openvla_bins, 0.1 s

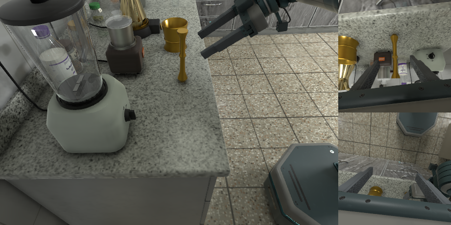R 281 -397 605, 5 68 73, -1 73 -68, 128. L 105 -207 619, -77 39 51, -1 79 -61, 90. Camera 459, -5 -68 -73

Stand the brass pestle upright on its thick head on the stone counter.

128 128 128 128 128 128 255 136 124 122 128 128 128 180
